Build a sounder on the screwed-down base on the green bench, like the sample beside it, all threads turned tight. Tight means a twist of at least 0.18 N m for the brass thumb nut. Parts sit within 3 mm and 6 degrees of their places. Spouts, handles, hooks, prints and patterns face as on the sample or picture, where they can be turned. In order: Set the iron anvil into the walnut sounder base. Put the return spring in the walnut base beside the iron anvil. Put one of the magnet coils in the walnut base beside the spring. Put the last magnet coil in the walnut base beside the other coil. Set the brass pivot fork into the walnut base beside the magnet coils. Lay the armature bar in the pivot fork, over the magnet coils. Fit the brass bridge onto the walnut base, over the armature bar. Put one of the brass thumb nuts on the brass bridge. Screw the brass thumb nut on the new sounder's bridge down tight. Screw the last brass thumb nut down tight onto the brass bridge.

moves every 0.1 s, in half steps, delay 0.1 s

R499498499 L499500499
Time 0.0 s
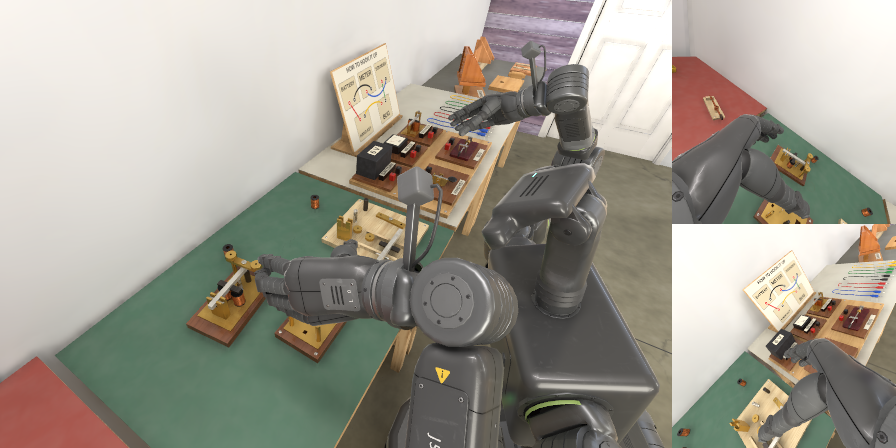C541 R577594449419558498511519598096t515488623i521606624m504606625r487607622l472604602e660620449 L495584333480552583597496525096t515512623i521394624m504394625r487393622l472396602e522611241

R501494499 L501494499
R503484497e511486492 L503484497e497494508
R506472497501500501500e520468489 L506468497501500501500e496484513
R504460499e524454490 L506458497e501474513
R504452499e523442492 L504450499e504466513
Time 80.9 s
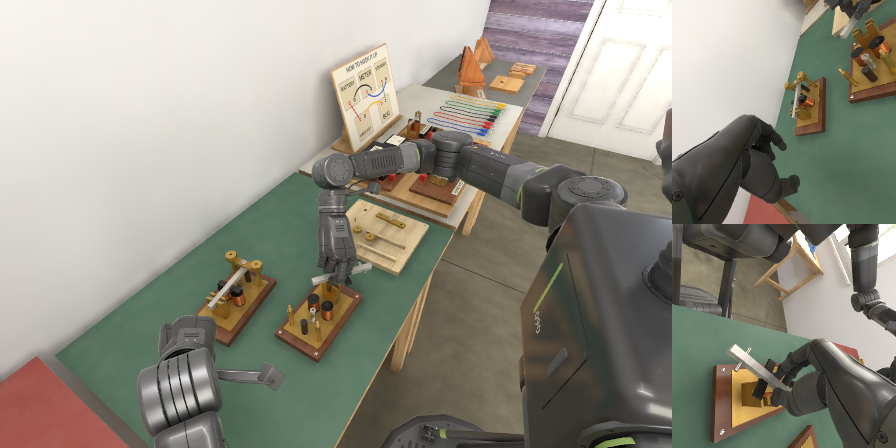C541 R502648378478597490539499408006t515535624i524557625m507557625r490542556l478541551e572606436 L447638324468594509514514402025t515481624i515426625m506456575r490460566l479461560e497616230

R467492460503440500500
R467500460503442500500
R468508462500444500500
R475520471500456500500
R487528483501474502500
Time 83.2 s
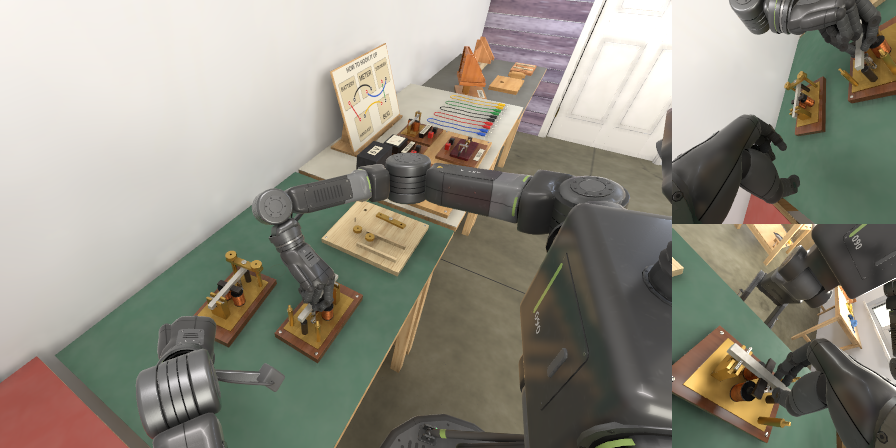C541 R492655366490598482585499447006t516535624i524557625m507557625r490543556l478541551e544608414 L447638324468594509514514402025t515481624i515426625m506456575r490460566l479461560e498616230

R503510500
R503510500
R503508500
R503506500
hold
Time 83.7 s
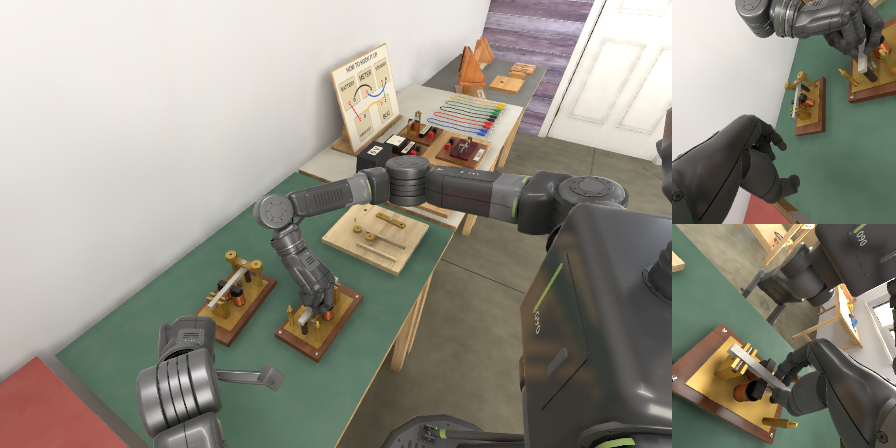C541 R492658366490598482585499447006t516535624i524557625m507557625r490543556l478541551e544610413 L447638324468594509514514402025t515481624i515426625m506456575r490460566l479461560e497616230

hold
R500498500
hold
R503498500
Rt501510497i499495498m499495498
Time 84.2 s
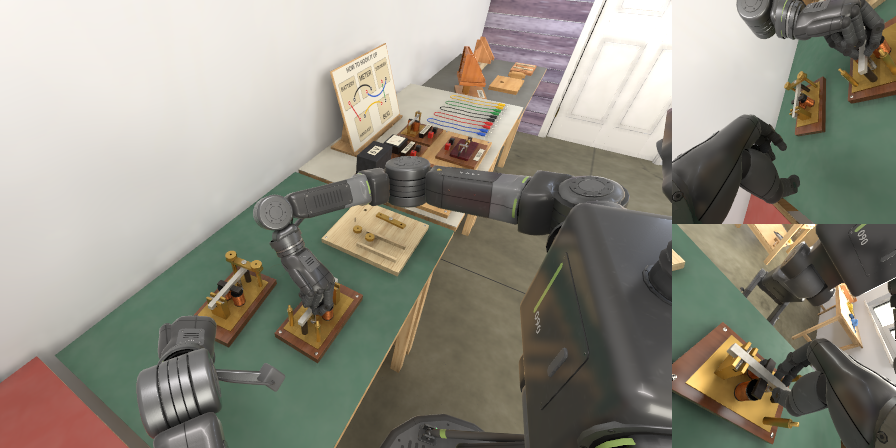C541 R492658366490598481585499447006t516535624i524557625m507557625r490543556l478541551e544610413 L447638324468594509514514402025t515481624i515426625m506456575r490460566l479461560e497616230

Rt499500500i500499500m500499500
Rt500499500i500501500m500501500
Rt500499500i500502500m500502500
Rt500499500i500502500m500502500
Rt500498500i500503500m500503500
Rt500495500i500505500m500505500r500498504l500500502
Rt500496500i500505500m500505500l500499503
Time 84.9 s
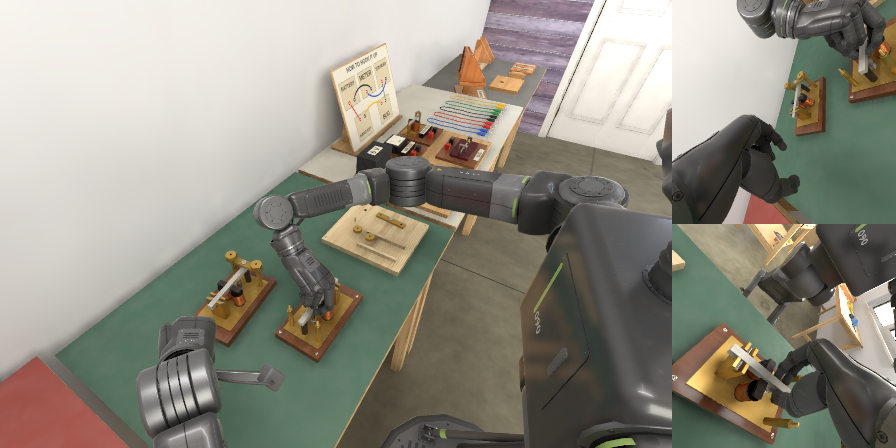C541 R492658366490598482585499447013t515532624i524561626m507560625r490543556l478541551e544610413 L447638324468594509514514402025t515481624i515426625m506456575r490460566l479461560e498616230

Rt500498500r500498507l501498506
hold
R502492499l500500503e497490500
R503482500r500500502l500500502
R501468502r500500502l500500502
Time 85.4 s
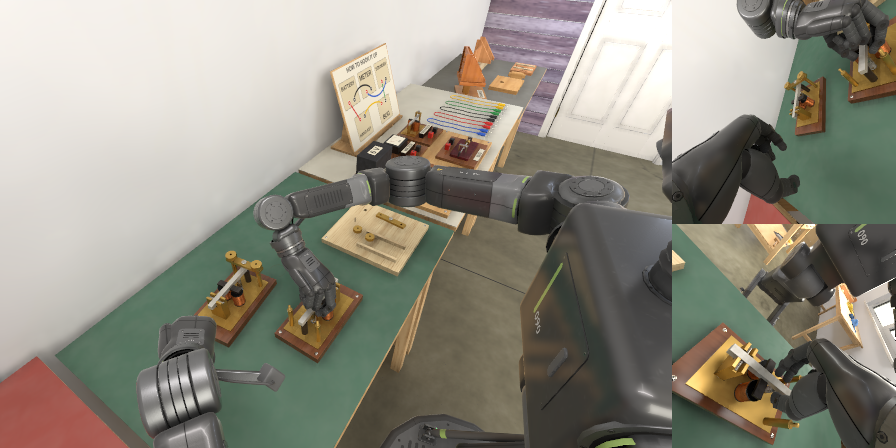C541 R492658366490598482585499447021t515529624i524565626m507565625r490541563l479540557e544609413 L447638324468594509514514402025t515481624i515426625m506456575r490460566l479461560e498616230

R503456500r500500502
R503454500
R503462500
R502476499
R502488499
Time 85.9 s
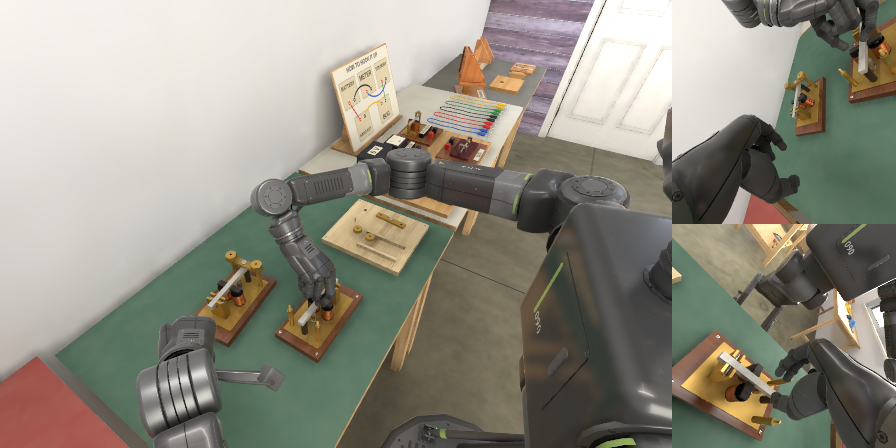C541 R492648366490598482585499447021t515529624i524565626m507565625r490541565l479539559e544605414 L447638324468594509514514402025t515481624i515426625m506456575r490460566l479461560e498616230

hold
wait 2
Rt499496501i499506501m499497498
Rt499483502i497519502m498485486
Rt500471501i497531501m499479468
Rt501467498i494532497m501483457
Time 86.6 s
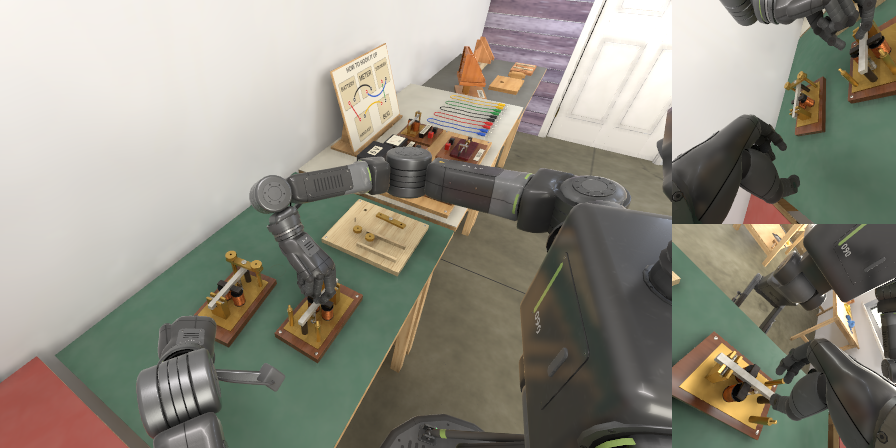C541 R492647366490598482585499447032t514519626i522578628m505554616r490541565l479539559e544605414 L447638324468594509514514402025t515481624i515426625m506456575r490460566l479461560e498616230

Rt501474497i495522496m501493469
Ri495510497
Rm500500495
Rm500501496
Rm500501496
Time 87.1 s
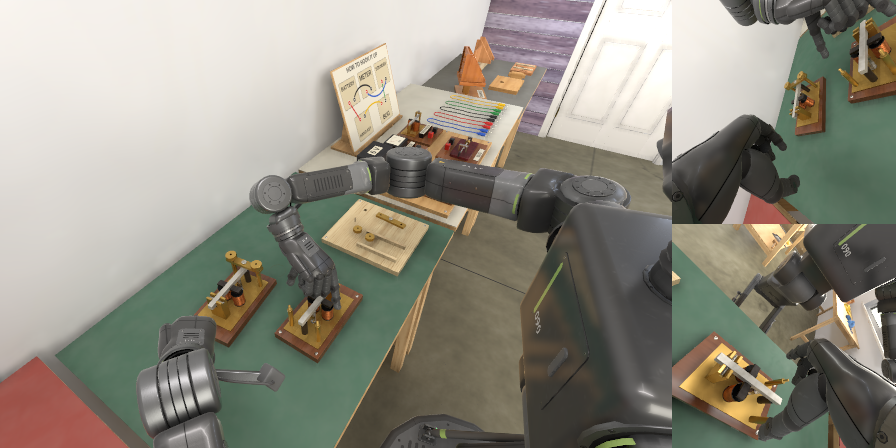C541 R492647366490598482585499447070t515488623i516605624m506542578r490541565l479539559e544605414 L447638324468594509514514402025t515481624i515426625m506456575r490460566l479461560e498616230

hold
hold
hold
R510500513500506500500t500511502i500495502
R519502528498516501500t500516501i500490501
R533506553498528501500t500517497i500489501e558506559
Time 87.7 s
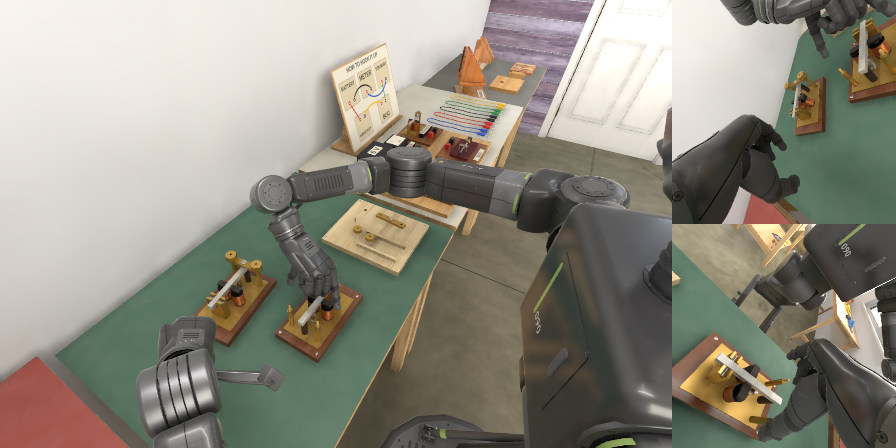C541 R493648367489598482583499444064t515493624i515602625m506543574r490541565l479540559e546605417 L447638324468594509514514402025t515481624i515426625m506456575r490460566l479461560e498616230

R546510573498538501500t500513491i500488496e580504574
R560514590497548502500t500513483i499488489
R565516601498554504500t500509486i500487483
R568516607498558504500t501511491i501489486
R568516604498558504500t501510497i502490493
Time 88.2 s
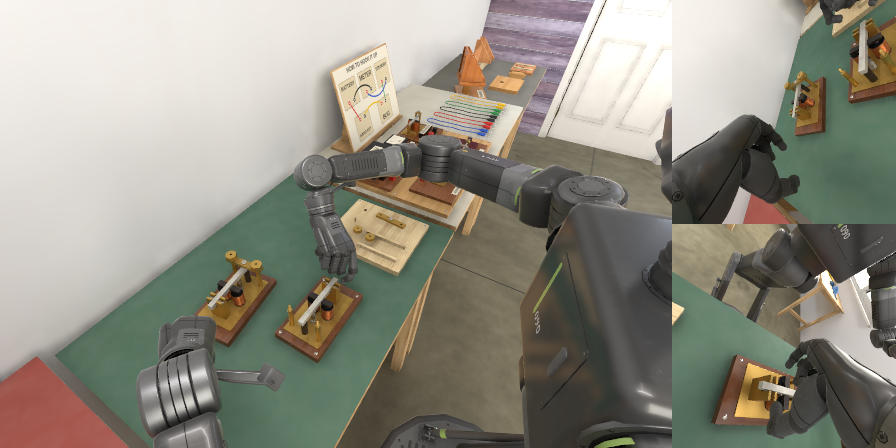C541 R506651389480597487555500416030t516516608i515580611m506543574r490541565l479540559e575607437 L447638324468594509514514402025t515481624i515426625m506456575r490460566l479461560e498616230

R568516604498560504500t501504499i501496499e641480545
R566516605500560503500t500502499i500498499m500500499
R566518605500560503500t499497500i500498500m501500500
R566518605500558503500t500501500i501495500
R567516603500558503500m500500501
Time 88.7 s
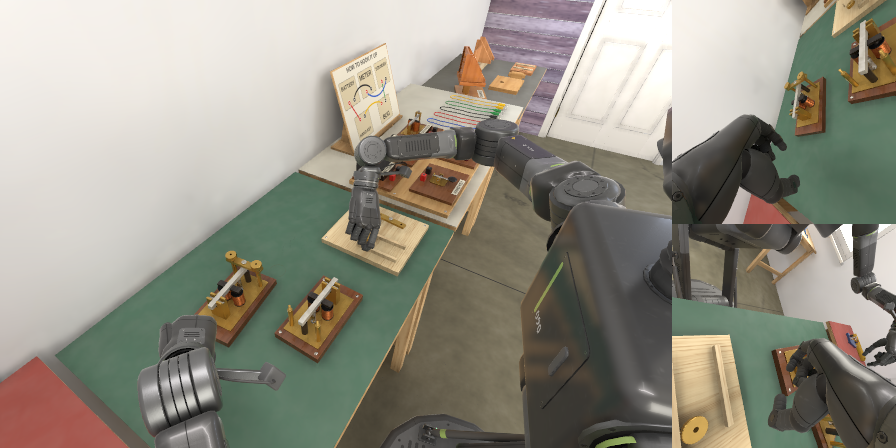C541 R521656415474596497509499400021t517522606i517573607m506543574r490541565l479540559e604603444 L447638325468594509514514402025t515481624i515426625m506456575r490460566l479461560e497616230

R565516601501558504500t501504500i500497500
R563516601502556503500i500497499m500500499
R561520599502556503500t500501500i499500500m500501500
R554526587502550503500i500498500m500500499
R546532573502542503500t500501500i500501500m500500501
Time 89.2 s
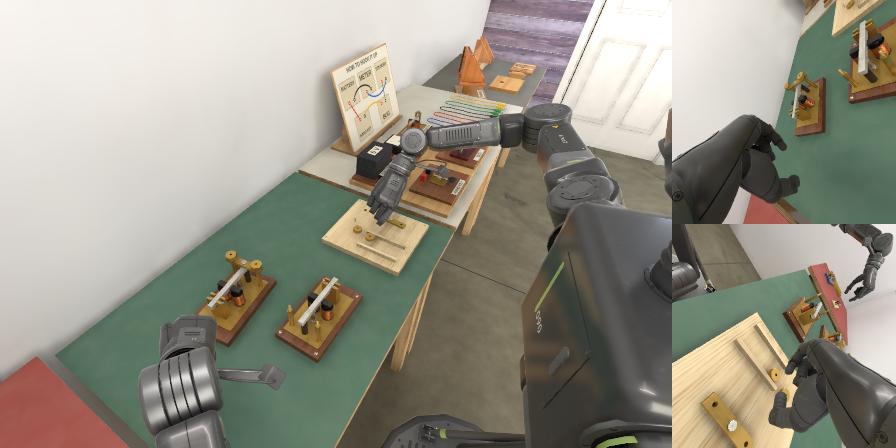C541 R539661445473595513454499411016t517525606i517568607m506544574r490541565l479540559e631591441 L447638325468594509514514402025t515481624i515426625m506456575r490460566l479461560e497616230

R529532548503528500500t500501500i500501500
R517530525502516499500
R506518508
hold
hold
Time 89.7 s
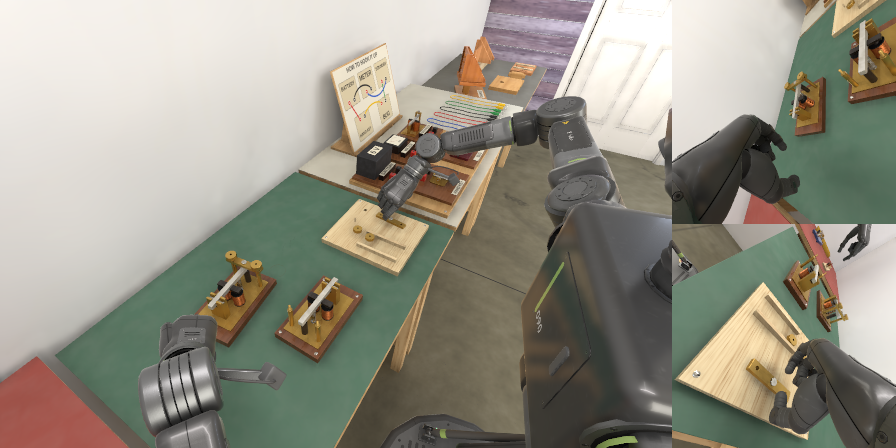C541 R545669454476595519439500421015t517526606i517569607m506543575r490541565l479540559e633589441 L447638325468594509514514402025t515481624i515426625m506456575r490460566l479461560e497616230

hold
hold
hold
R496496495
hold
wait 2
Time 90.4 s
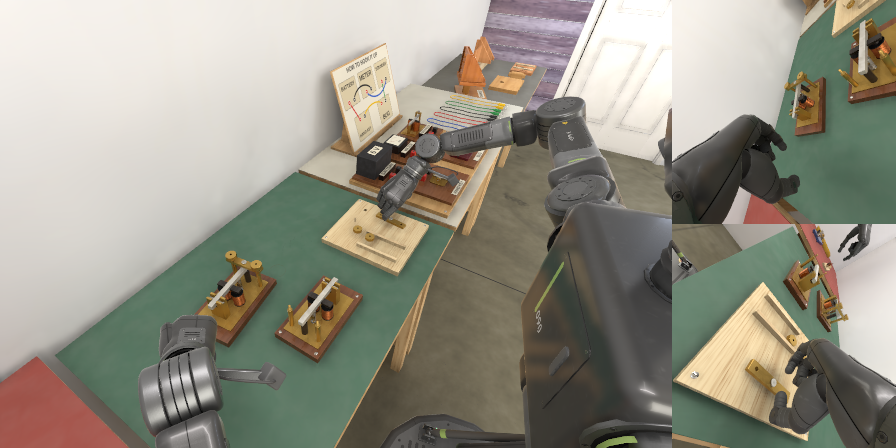C541 R544668454476595519439500421015t517526606i517569607m506543575r490541565l479540559e633589441 L447638325468594509514514402025t515481624i515426625m506456575r490460566l479461560e497616230

R500506497
R500514497
R500522497
R500526497t500503500i500497500
R500522497t500505500i500495500
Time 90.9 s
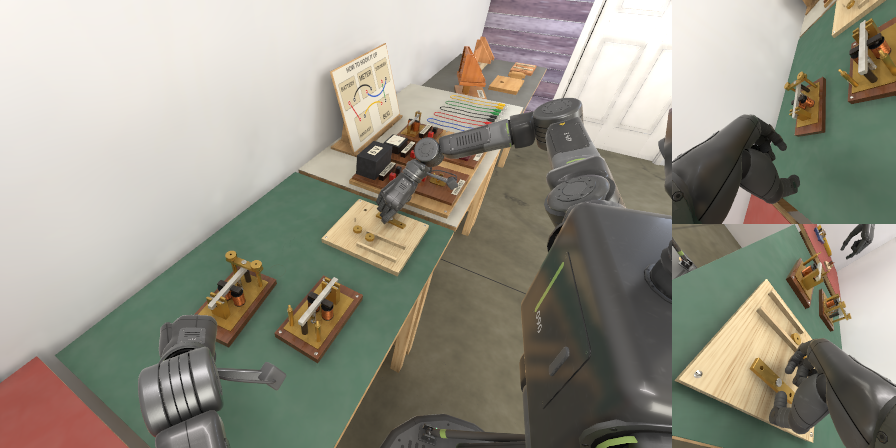C541 R544673454476595519439500421014t517526606i517568608m506543575r490541565l479540559e632591441 L447638325468594509514514402025t515481624i515426625m506456575r490460566l479461560e497616230

R500516497
R502508499501500502500i501495500
Ri500496500
Rt500496500i500496501
Ri500496501
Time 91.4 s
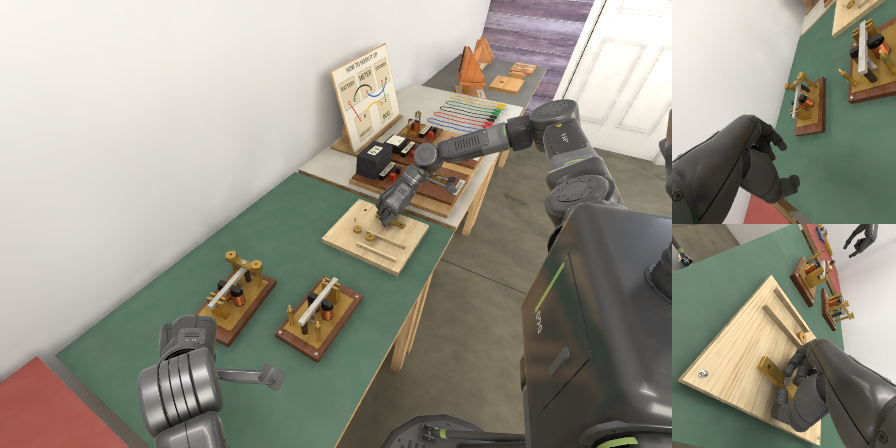C541 R544675454475595519439500421007t517530606i518562607m506543575r490541565l479540559e631591441 L447638324468594509514514402025t515481624i515426625m506456575r490460566l479461560e497616230

Rt501501499i500499500m500500499
Rt501508498i501496498m500500497r500500498l500500498
Rt501512496i501492496r500500497
R502500499t501510496i502492496m500500497l501500497
Rt501510496i502491496m500500497r500500497
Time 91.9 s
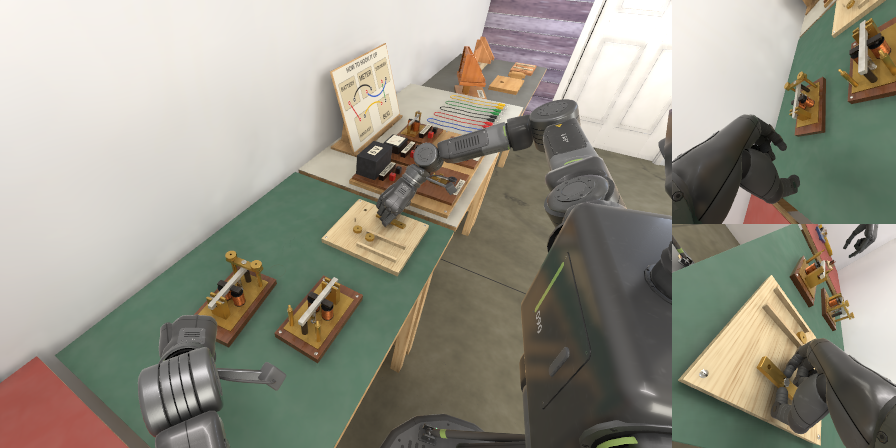C541 R544675454475595519439500421006t518531606i518561607m507544572r490541563l478540557e631591441 L447638324468594509514514402025t515481624i515426625m506456575r490460566l479461560e497616230

R502496499i502490496m500500497r500500497l501501498
R502486499m500500497l500501498
R496470488m500500497r500500497l500500498
R482452471t500506497i501493496m500500497l500500498
R468446446t500503498i500495498m500500497r500501497l500501498
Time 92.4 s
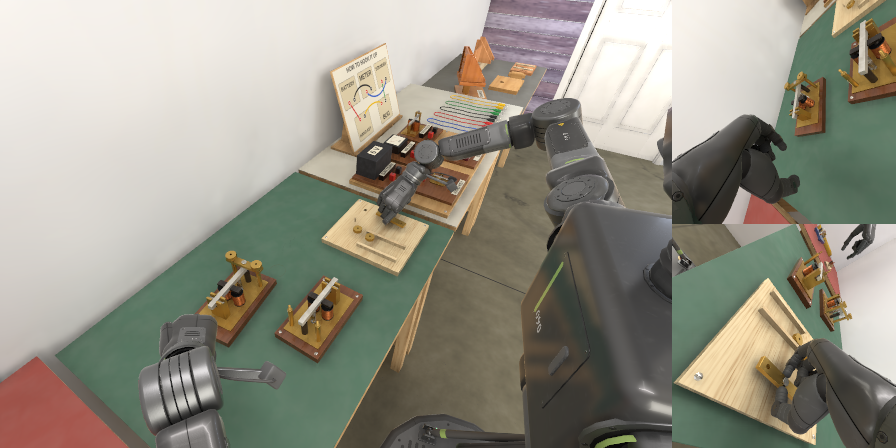C541 R543670452475595519439500421005t518532606i519561608m507544567r490541559l479540554e633590441 L447638325468594509514514402025t515481624i515426625m506456575r490460566l479461560e497616230

R454452424500498500500t500504498i500494497m500500497l500501498
R446462410500496500500t500506497i501493496
R441468404t500507496i502492495m500501498r499501499l500501499
R441472404500498500500t500508496i502491495
R443476403498498501500t500509495i502490495m500501499
